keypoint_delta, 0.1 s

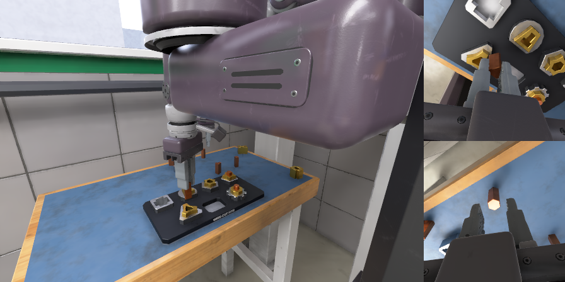R -42 267 821, 0 100 0, 96 0 26, 33. L -67 239 433, 0 100 1, 47 -1 88, 16. Base. Camera 1134, 0 29 96, 100 1 0

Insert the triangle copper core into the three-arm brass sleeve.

R500500500 L504504474491500483507499511 B500500500
